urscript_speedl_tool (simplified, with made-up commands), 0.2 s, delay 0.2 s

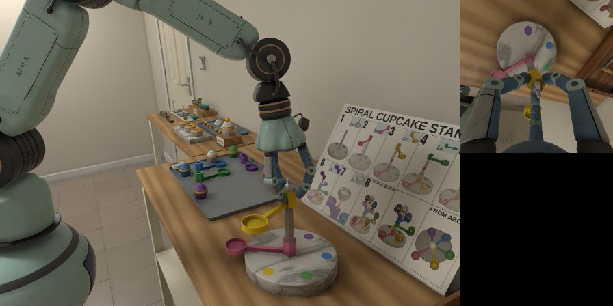R 92 294 579, 11 99 -13, 30 -16 -94, 22, tips 0 -21 146, 16 10 146, -16 7 147. Base. Camera 1344, -3 33 94, 100 8 0

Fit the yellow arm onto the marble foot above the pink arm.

speedl(in_tool([-0.001, -0.030, 0.084, -0.61, -0.14, 0.01]), a=5)
rq_move(241)
set_thumb([0.000, 0.000, 0.000])
set_index([0.000, 0.000, 0.000])
set_middle([0.000, 0.000, 0.000])
set_base([0.000, 0.000, 0.00])
